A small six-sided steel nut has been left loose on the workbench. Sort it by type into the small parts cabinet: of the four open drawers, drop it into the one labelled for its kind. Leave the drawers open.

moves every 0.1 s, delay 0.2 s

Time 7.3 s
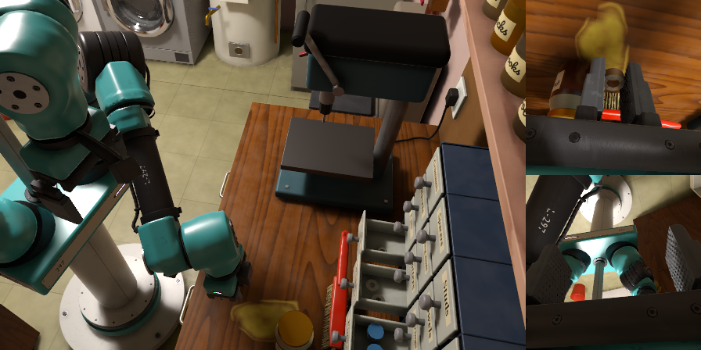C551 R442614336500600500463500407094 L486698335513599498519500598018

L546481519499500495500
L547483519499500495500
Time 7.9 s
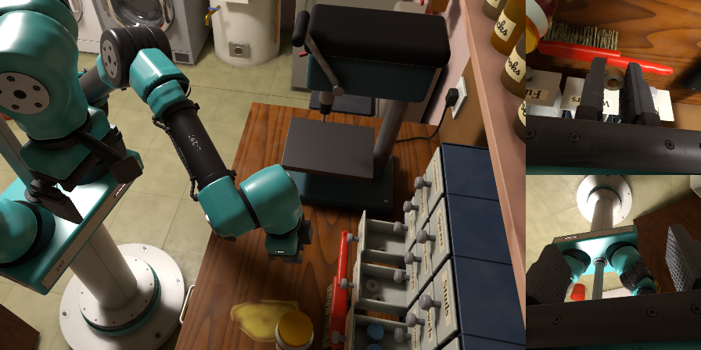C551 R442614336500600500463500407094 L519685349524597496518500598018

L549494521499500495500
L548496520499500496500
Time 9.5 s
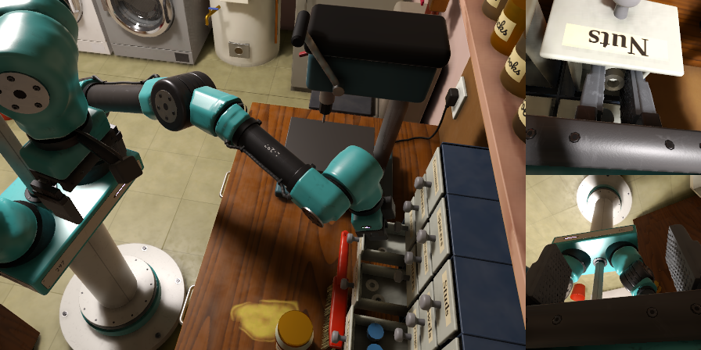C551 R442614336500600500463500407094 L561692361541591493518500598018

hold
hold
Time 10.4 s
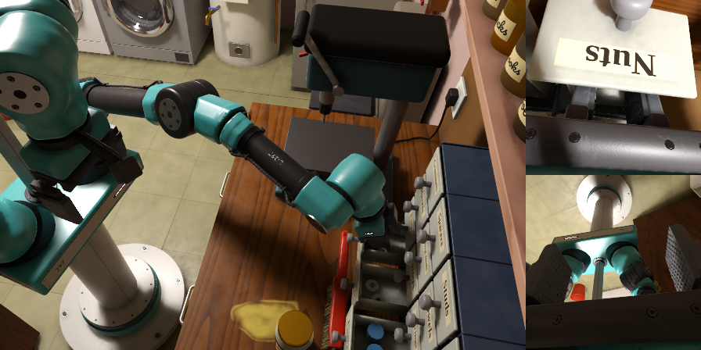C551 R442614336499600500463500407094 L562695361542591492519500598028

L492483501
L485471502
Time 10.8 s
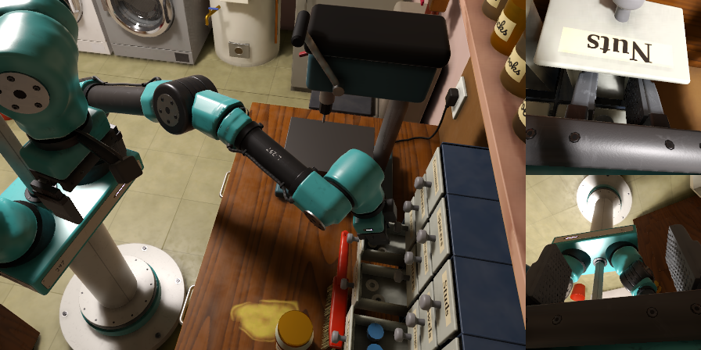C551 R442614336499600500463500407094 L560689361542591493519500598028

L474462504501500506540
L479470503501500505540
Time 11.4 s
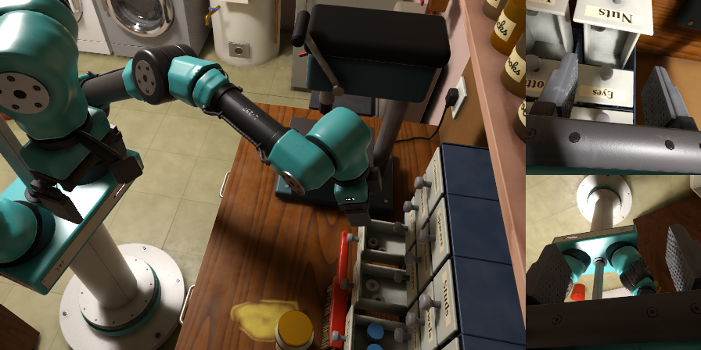C551 R442614336499600500463500407094 L546668363534594494519500598072

hold
hold
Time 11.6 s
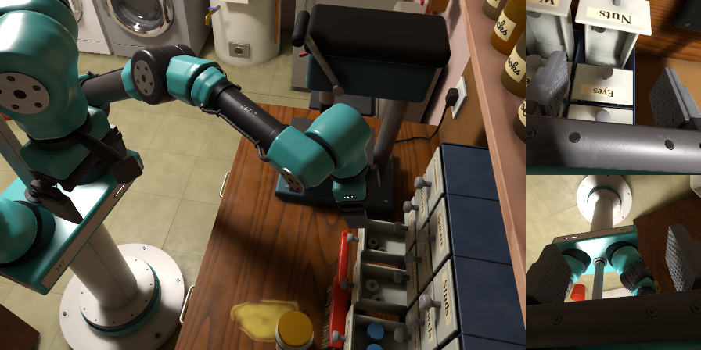C551 R442614336499600500463500407094 L546668363533594494519500598090

hold
hold
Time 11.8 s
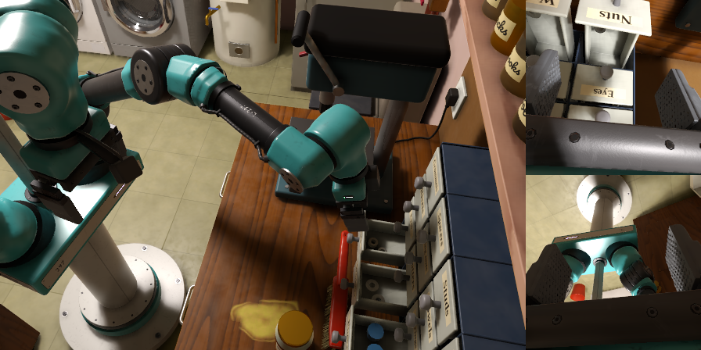C551 R442614336499600500463500407094 L546668363533594494519500598094

hold
hold
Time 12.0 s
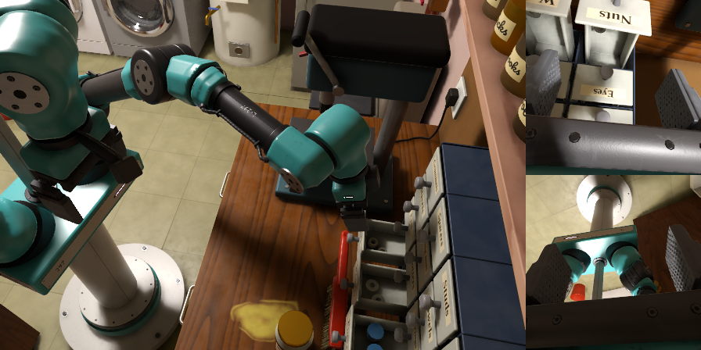C551 R442614336499600500463500407094 L546668363533594494519500598094

hold
hold
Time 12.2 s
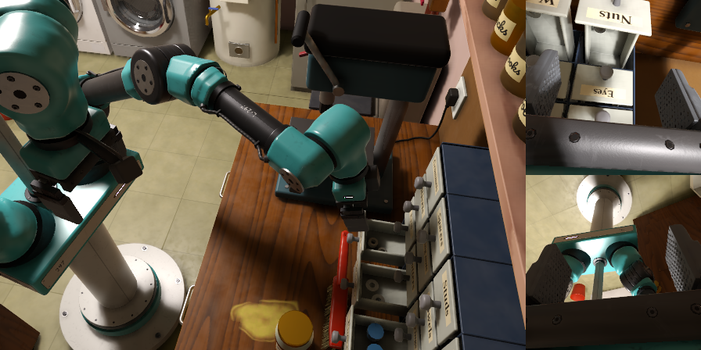C551 R442614336499600500463500407094 L546668363533594494519500598094

hold
hold
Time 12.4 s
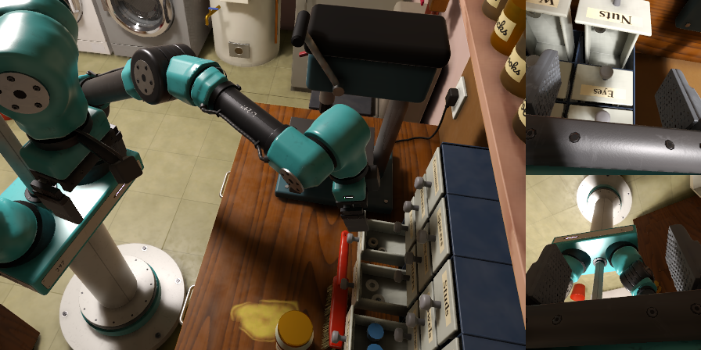C551 R442614336499600500463500407094 L546668363533594494519500598094

done
